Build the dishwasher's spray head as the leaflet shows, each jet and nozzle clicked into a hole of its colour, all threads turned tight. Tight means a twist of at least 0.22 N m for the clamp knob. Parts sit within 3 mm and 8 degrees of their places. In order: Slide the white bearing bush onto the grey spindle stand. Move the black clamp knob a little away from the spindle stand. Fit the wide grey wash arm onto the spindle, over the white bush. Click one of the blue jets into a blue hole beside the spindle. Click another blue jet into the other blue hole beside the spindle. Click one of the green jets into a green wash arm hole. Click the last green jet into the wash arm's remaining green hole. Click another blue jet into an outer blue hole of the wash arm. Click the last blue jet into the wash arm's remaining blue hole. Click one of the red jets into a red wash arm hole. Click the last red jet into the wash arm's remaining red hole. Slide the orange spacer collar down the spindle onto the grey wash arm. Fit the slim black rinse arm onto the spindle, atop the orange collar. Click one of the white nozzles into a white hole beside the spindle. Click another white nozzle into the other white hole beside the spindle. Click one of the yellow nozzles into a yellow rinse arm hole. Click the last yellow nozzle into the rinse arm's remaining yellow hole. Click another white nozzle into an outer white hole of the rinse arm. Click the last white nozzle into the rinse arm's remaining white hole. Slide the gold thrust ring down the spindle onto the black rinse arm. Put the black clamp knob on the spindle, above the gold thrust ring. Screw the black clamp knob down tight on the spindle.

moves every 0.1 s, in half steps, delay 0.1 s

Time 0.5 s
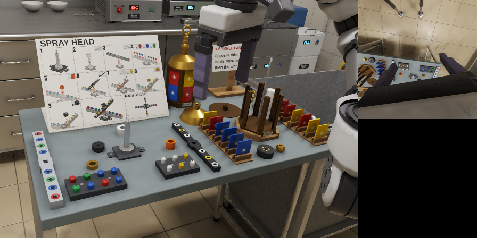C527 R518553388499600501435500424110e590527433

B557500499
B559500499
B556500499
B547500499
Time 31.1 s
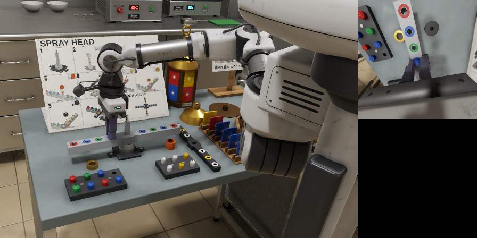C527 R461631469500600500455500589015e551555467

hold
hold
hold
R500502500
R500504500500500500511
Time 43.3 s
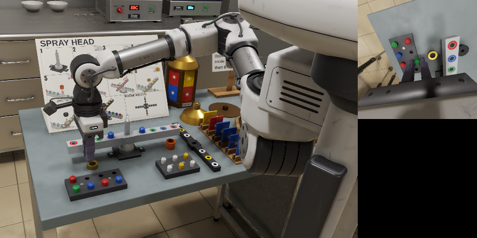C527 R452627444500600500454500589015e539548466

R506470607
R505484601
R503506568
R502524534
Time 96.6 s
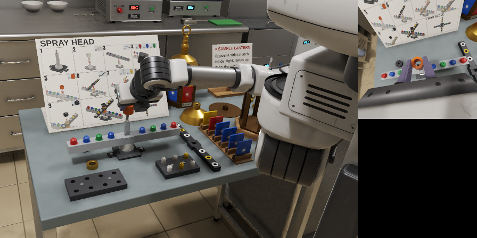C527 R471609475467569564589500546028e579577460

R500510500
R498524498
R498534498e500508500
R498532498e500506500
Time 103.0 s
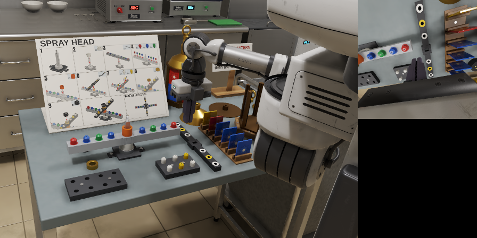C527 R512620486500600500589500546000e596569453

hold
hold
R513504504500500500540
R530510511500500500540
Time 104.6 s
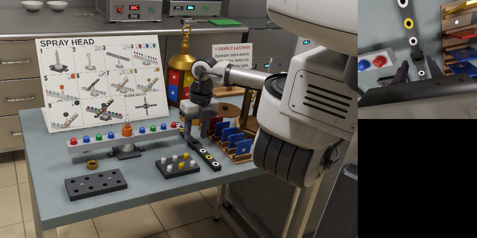C527 R524641490500600500589500546048e604580447

R504536497
R502520500
R500508500
hold
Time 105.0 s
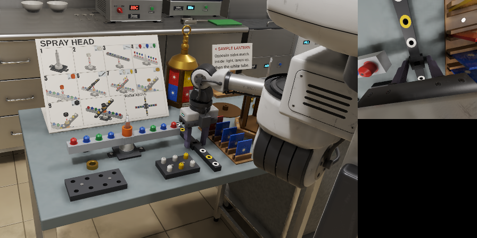C527 R524646490500600500589500546048e604582447

hold
R500500500500500500460
R500500500500500500460
R500500500500500500460
hold
R500500500500500500466
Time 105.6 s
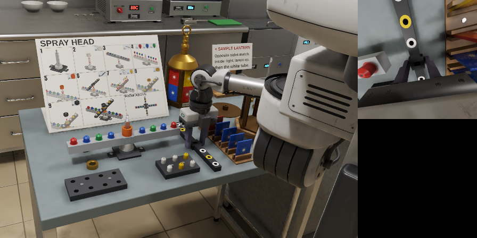C527 R524646490500600500589500546034e604582447

hold
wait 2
R500480500
R500454498
R493424497e499470504
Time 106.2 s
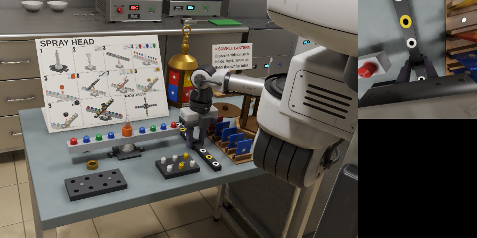C527 R524645490500600500589500546033e604582447

R481406493
R457402487
R438410480
R419426475
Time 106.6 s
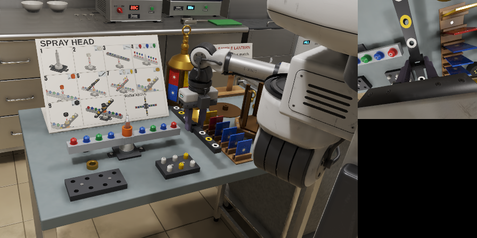C527 R518625488500600500589500546033e600571451

R408438473
R402448472
R398456471
R395464469
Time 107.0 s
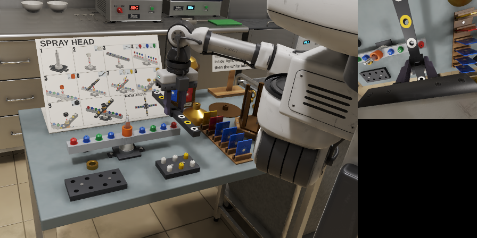C527 R502614483500600500589500546033e589566456

R395470467
R397482469
R406494471e414500517
R436514480
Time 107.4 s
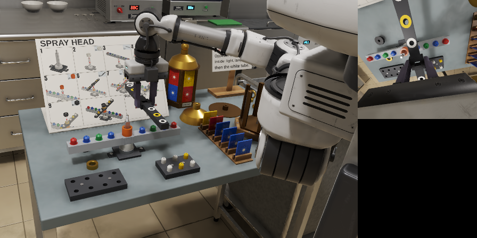C527 R478608476500600500589500546033e565561463

R468528491
R491524497
hold
R500500500
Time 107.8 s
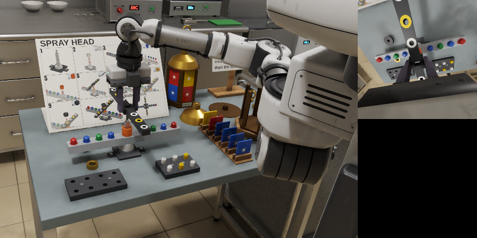C527 R472612474500600500589500546033e562564463

hold
hold
R500506502
R500512502500502500500
R500524502
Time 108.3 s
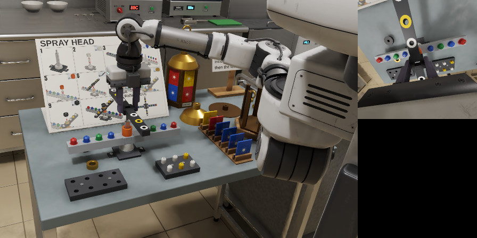C527 R472612474500600500589500546033e562564463

R500530500
R500530500
R500526500
R500520500
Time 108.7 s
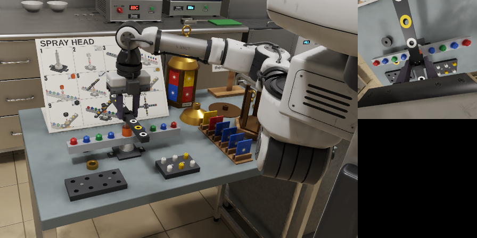C527 R472618474500600500589500545033e562566464

R500516500
hold
hold
hold
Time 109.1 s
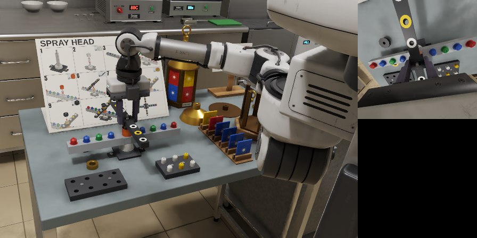C527 R472621474500600500589500545033e562568464

R500506502
R500512502
R500518502
R500518502
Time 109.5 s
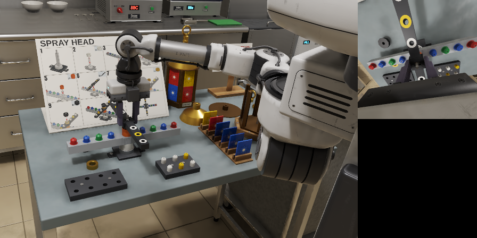C527 R472623474500600500589500545033e562569464

R500512502500500500500
hold
hold
R500502502500500500514
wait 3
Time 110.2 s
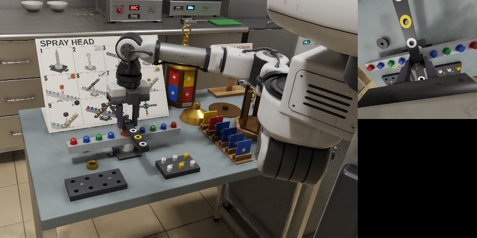C527 R472624474500600500589500546033e562570464

hold
hold
R503492493
R507478483
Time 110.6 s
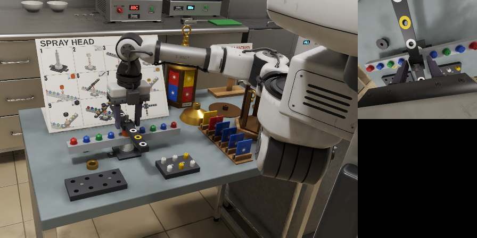C527 R472625474500600500589500545047e562570464

R519462470500500500477
R531452458
R553458455
R579478460
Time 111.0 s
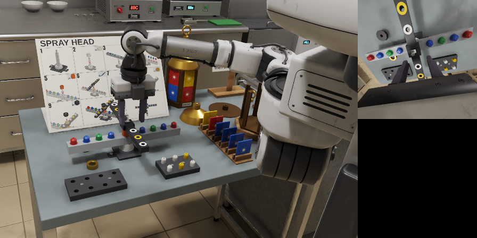C527 R477617468500600500589500545047e566566463

R594508466
R594538470
R577564475
R552584483
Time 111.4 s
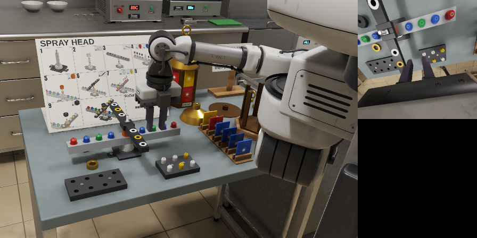C527 R496622461500600500589500545024e588568457

R529584491
R513568496e513540494
R504540497e504530497
R500518500
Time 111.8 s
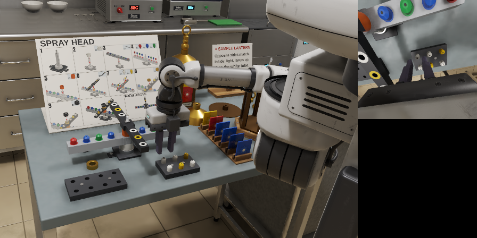C527 R500636459500600500589500546024e592577455

hold
hold
hold
R500520498
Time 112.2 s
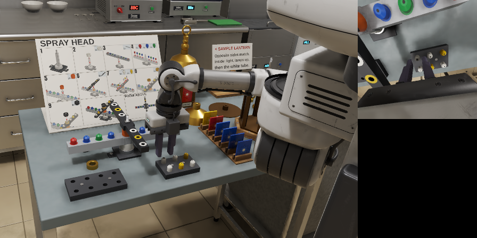C527 R500636459500600500589500546024e591577455

R500538498
R500538498
R500520500
R500508500
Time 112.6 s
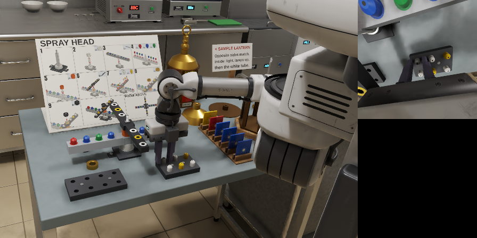C527 R500643459500600500589500546024e591580455

hold
hold
R500500500500500500475
hold
hold
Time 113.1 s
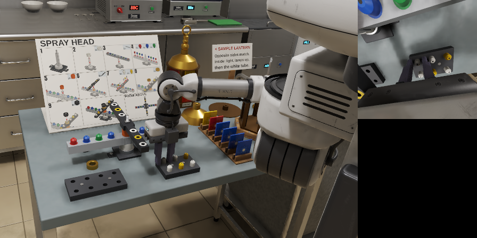C527 R500643459500600500589500546024e591580455

hold
hold
hold
R500496500
R500478500
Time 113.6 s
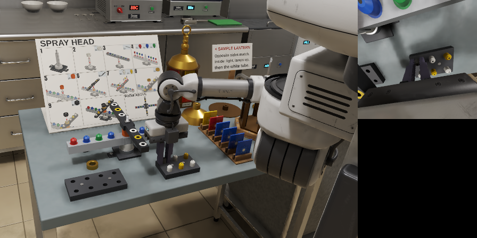C527 R500643459500600500589500546012e591580455

R498454500502500502500
R488424502509500505500
R475404506515500508500
R449402509520500509500
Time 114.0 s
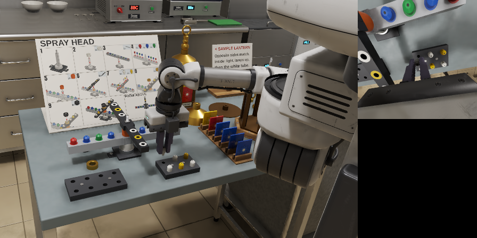C527 R499632459498600504589500546012e591575455

R427412512522500510500
R413434513520500511500e427464524
R415456512518500509500e427480522
R441492508511500506500e448496515
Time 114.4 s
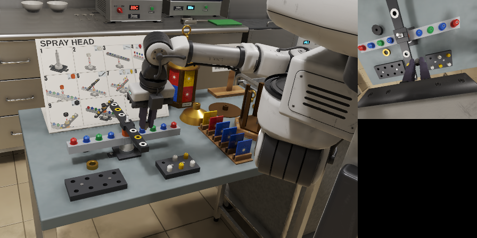C527 R482614462490598519589500545012e578564460

R470518505
R490522502
hold
R500500500
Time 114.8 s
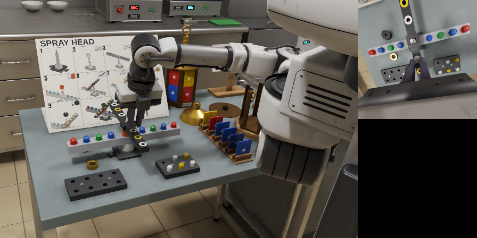C527 R478617463489597522589500545012e574565461

hold
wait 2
R500504502
R499508504
R499510504
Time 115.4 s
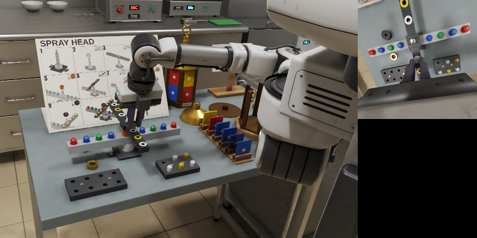C527 R478617463489597522589500545012e574566461

R498508500
R502506498
hold
R504502497496500499500
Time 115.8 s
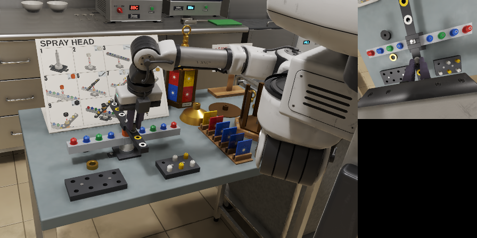C527 R478619463489597521589500545012e575566461

R501502496493500497500
R500502500489500494500
R498504500485500492500
R498504502485500492500
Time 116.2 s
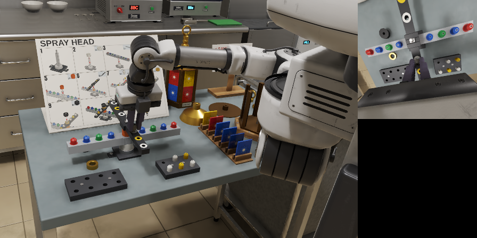C527 R478619463492598516589500546012e573567462

R498504502487500494500
R500504502
R500504502498500498500
hold
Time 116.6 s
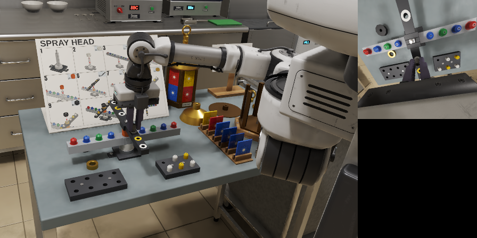C527 R477620463495600508589501545012e571568462

hold
R500508502
R500514502
R500520502
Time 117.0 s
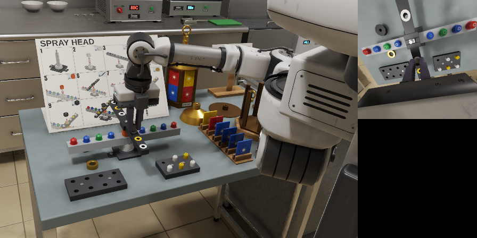C527 R477620463495600508589501546012e571568462

R500522502
R500520502
hold
R500506502498500498500
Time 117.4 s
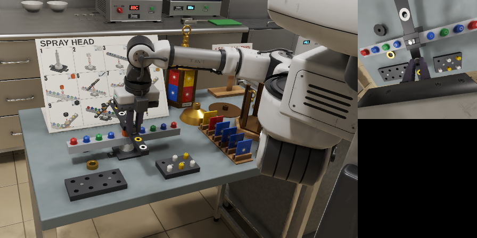C527 R477622463495600508589501546012e571569462

R500500502493500497500
R498496502491500495500
R498494502491500495500
R498492502493500495500
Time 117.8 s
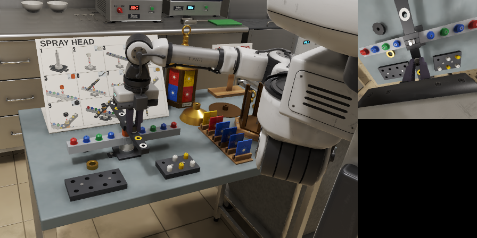C527 R477621463498600503589501546012e570569463

R500492502495500497500
R500494502498500498500
hold
hold
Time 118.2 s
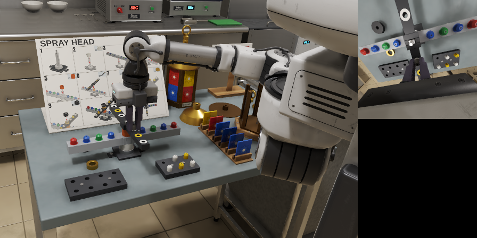C527 R477620463500600499589500546012e569568463

R500502502
R500504502502500500512
hold
hold
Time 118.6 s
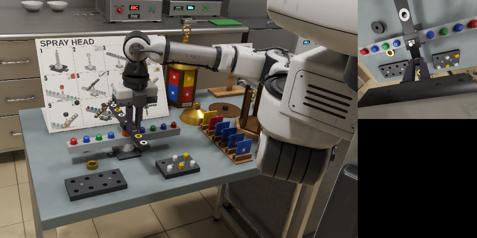C527 R477621463500600500589500546019e569568463

hold
R500498500
R500482498
R504462497
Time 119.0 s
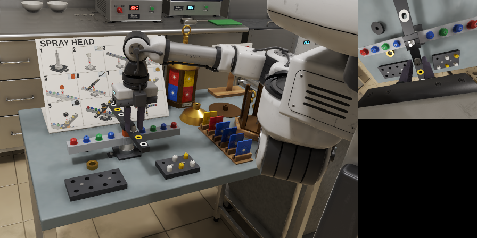C527 R477619463500600500589500546024e568567463

R529450489
R558454480
R586482481
R598514490
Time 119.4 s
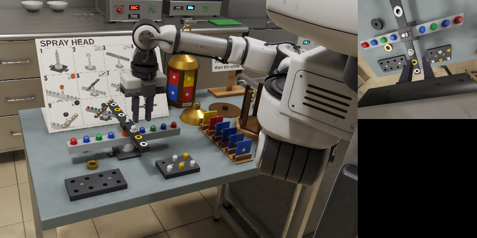C527 R488611460500600501589500546024e578564460

R596546502e596536466
R585566510e581550466
R565584515
R545588517
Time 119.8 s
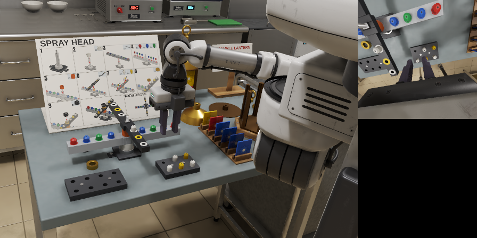C527 R505623462500600500589500546024e596572453

R526580510
R511556504
R500530500
R500510500
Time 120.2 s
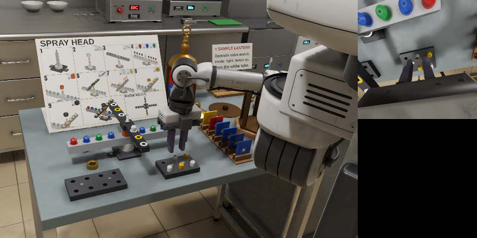C527 R508636463500600500589500546024e599578451

hold
hold
hold
R498520500
R498538498
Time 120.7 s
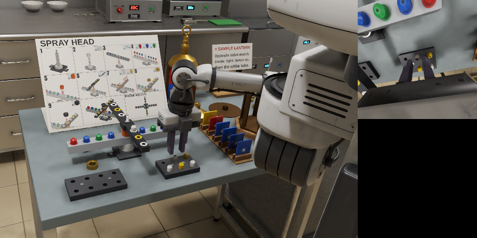C527 R508636463500600500589500546024e599578451

R500536498
R500520500
R500508500
hold
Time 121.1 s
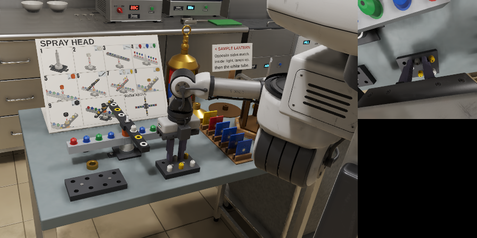C527 R508642463500600500589500546024e598581451

hold
R500500500500500500475
hold
hold
hold
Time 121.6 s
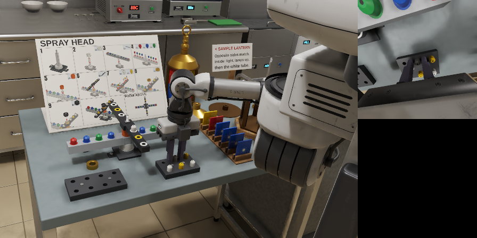C527 R508643463500600500589500546013e598581451

hold
hold
R500496500
R500480500
R498458502
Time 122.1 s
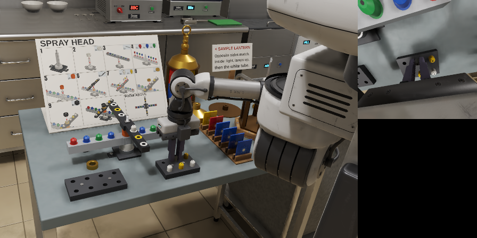C527 R508641463500600500589500546012e599580451

R486434514496500499500
R470418529491500495500
R449424545487500494500
R430438554487500494500e410472542
